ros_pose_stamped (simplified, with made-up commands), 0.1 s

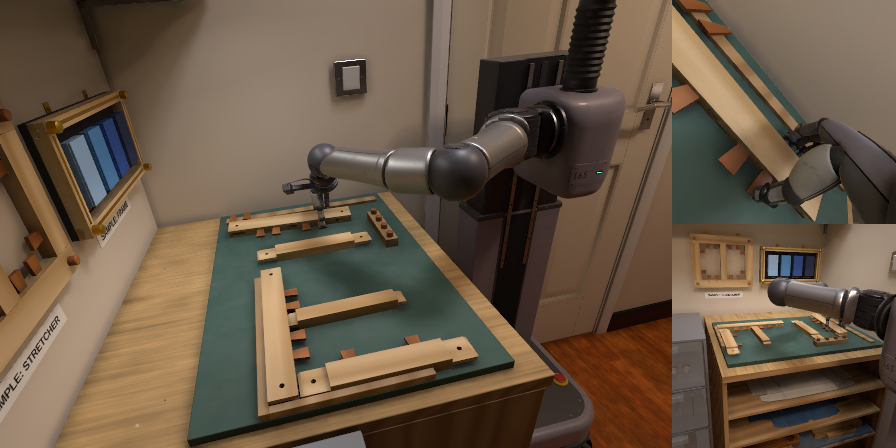R -86 -555 33, 0 0 -100, -100 3 0, 51, tips 12 6 105, 17 69 105, 3 70 105, -11 70 102. Base. Camera 748 -654 449, -87 14 -46, 20 98 -8
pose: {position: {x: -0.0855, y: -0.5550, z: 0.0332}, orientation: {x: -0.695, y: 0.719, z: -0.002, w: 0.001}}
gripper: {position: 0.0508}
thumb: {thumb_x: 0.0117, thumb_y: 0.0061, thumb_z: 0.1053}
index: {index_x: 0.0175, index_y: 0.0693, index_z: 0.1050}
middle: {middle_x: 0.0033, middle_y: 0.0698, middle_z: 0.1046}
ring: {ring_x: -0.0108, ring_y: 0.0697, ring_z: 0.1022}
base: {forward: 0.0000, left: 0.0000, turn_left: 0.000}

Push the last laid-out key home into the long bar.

pose: {position: {x: -0.0841, y: -0.5553, z: 0.0304}, orientation: {x: -0.695, y: 0.719, z: -0.002, w: 0.002}}
gripper: {position: 0.0367}
thumb: {thumb_x: 0.0127, thumb_y: 0.0061, thumb_z: 0.1043}
index: {index_x: 0.0175, index_y: 0.0733, index_z: 0.1050}
middle: {middle_x: 0.0033, middle_y: 0.0738, middle_z: 0.1056}
ring: {ring_x: -0.0108, ring_y: 0.0737, ring_z: 0.1022}
base: {forward: 0.0001, left: 0.0000, turn_left: 0.000}
